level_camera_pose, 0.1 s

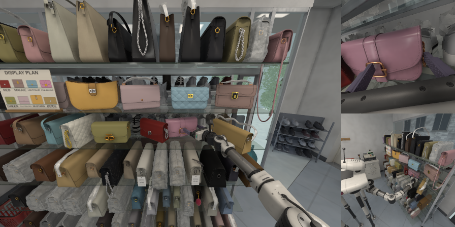R 145 324 714, -51 0 86, 86 0 51, 110. Base. Head 0 17. Camera 1496, 0 29 96, 100 0 0
R536581428449500586586500551110 B500500500 E500500

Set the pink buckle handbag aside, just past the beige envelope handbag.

R534581431449500586586500551110
